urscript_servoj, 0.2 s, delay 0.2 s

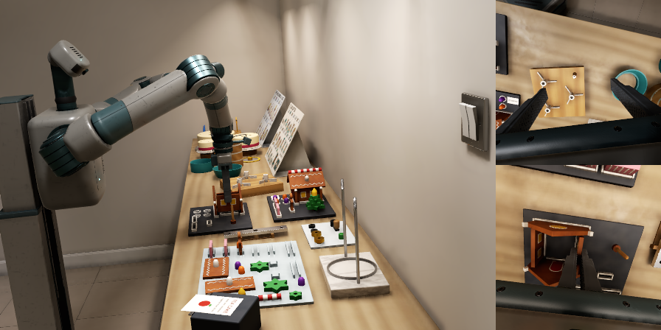R joints 117 2 -126 101 -64 54 85, 536 45 75, 0 0 -100, -6 -100 0, 7. L joints 115 65 -101 101 -78 99 -128, 553 451 225, 0 0 -100, -28 96 0, 128. Torso joints 609. Base. Camera 411 -1873 643, 10 97 -23, 99 -13 -8
servoj([2.0408, 0.0398, -2.1988, 1.7584, -1.1246, 0.9486, 1.4777]) # right
rq_move(240) # right
servoj([2.0047, 1.1418, -1.7650, 1.7623, -1.3566, 1.7325, -2.2395]) # left
rq_move(0) # left
set_torso([0.609])
set_base([0.000, 0.000, 0.0000])

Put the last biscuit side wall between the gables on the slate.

servoj([2.0173, 0.0305, -2.2174, 1.7558, -1.1505, 0.9241, 1.4911]) # right
set_base([0.000, 0.000, 0.0006])
